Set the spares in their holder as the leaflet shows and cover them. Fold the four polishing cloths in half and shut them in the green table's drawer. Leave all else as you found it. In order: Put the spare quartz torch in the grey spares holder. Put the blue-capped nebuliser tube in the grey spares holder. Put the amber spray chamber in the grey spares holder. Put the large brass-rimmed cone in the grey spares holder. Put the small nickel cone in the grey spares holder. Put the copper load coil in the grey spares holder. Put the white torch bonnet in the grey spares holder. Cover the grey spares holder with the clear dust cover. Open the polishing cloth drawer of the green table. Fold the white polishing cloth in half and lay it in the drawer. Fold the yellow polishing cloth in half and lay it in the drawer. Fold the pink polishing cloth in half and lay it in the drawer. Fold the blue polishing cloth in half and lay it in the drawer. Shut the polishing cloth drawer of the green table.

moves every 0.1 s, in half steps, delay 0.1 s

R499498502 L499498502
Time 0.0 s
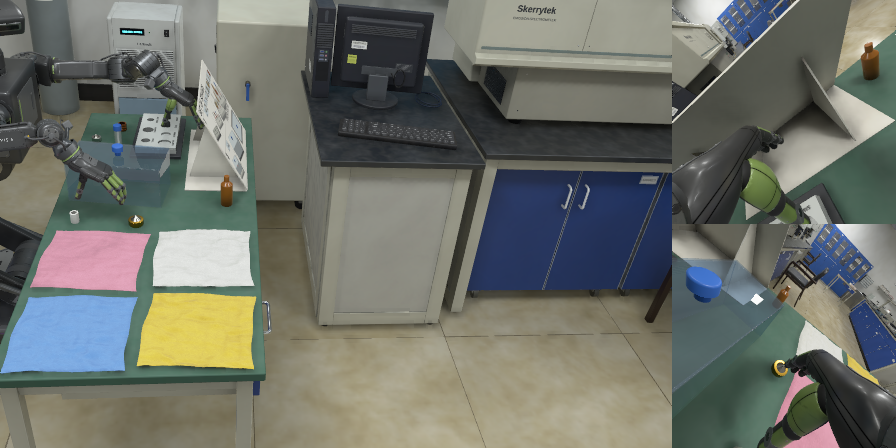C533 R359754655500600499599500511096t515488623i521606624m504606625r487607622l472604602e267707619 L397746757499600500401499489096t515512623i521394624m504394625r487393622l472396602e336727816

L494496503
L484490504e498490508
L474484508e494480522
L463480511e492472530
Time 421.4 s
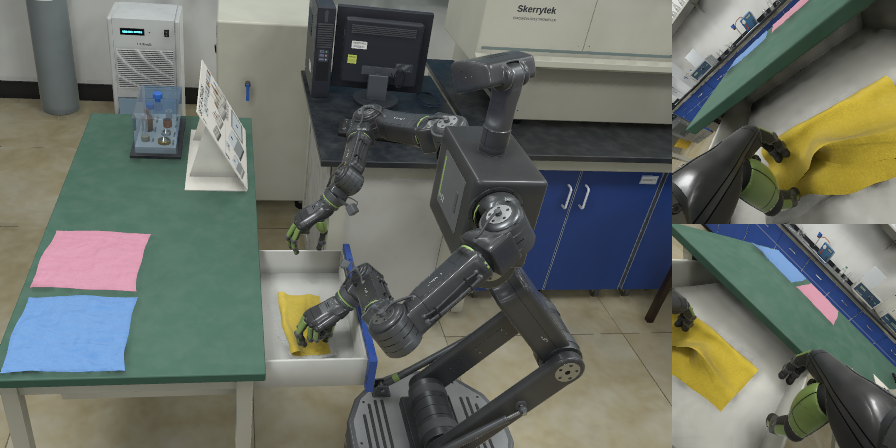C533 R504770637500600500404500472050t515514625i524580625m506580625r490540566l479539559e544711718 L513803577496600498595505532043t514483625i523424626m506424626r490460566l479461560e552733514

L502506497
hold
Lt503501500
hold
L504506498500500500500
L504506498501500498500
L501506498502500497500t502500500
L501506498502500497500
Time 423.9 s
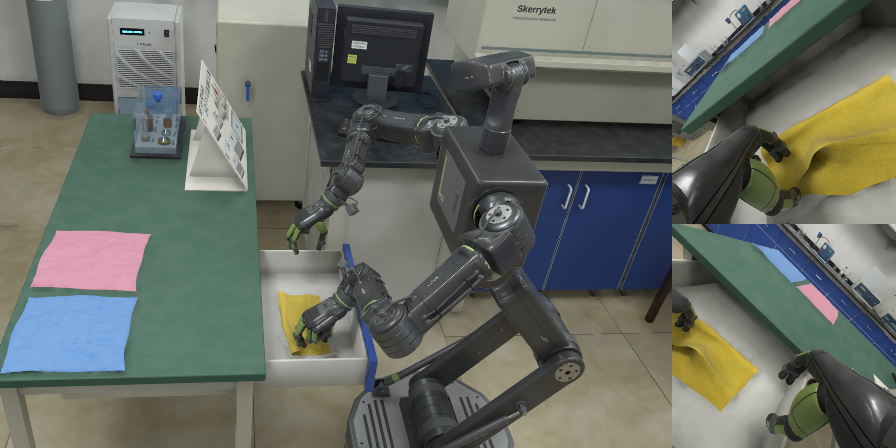C533 R504770637500600500404500472050t515514625i524580625m506580625r490540566l479539559e544711718 L513803577499600500595501532044t515483625i524423625m506424625r490460566l479461560e552732513

L500504496t502526498i499476498m500474499
L498506496t501522497i499488499m500482498
L498504496i500501501
L498502496t499500500i500506501m500498500
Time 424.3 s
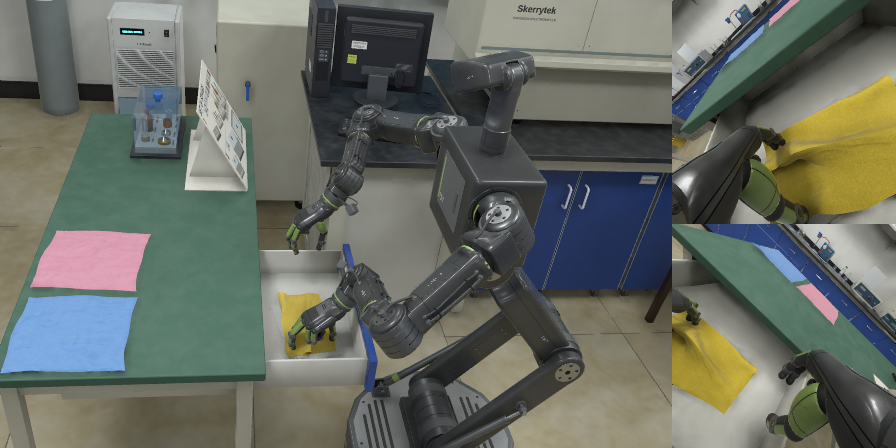C533 R504771637500600500404500472050t515514625i524580625m506580625r490540566l479539559e544711718 L512803577499600500595501532094t516507623i523398624m506396624r490460566l479461560e552732513

L498502496t499483503i500509502m500509502r500500498l500499498
L498504496t500472503i500512502m500515502r500500497l501500497
L496506495t500471501i500512501m500515501r500500497l501500497
L494508494t501476500i500509500m500510500r500500497l501500497
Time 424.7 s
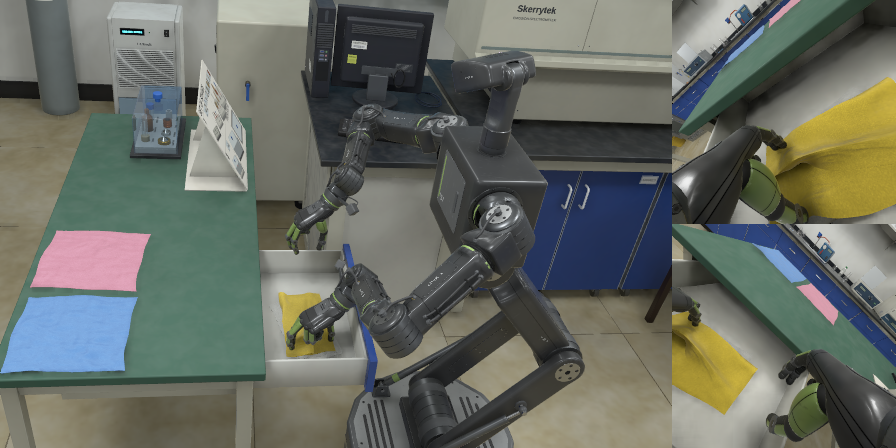C533 R504770637500600500404500472050t515514625i524580625m506580625r490540566l479539559e544711718 L512803577499600500595501531088t515505624i523405626m506399625r490460565l479461559e552732513

L495508493t501485499m500506500r500500497
L495506493i500506499m500506500r500500497l500500498
L495504493i500506499m500506500r500500497l500500498
L494504494t501497499i500505499l500499498
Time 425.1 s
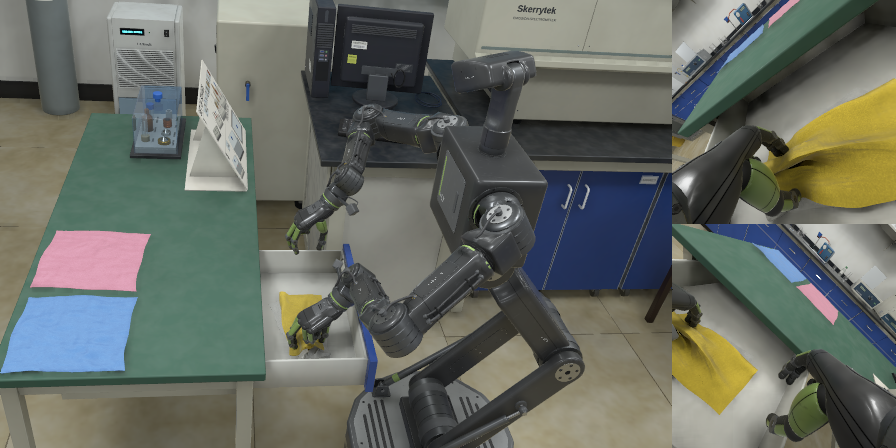C533 R504771637500600500404500472050t515514625i524580625m506580625r490540566l479539559e544711718 L510803576500600500595500531054t515484624i523416626m506413625r491460561l479461555e551732513

R501498498 L496504495i500503500m500503500r499499498
L496504495t500498500i500502500m500502500r499498500l500499500
L498504496499500502500t500499500l500500501
Lr500499502l500500502
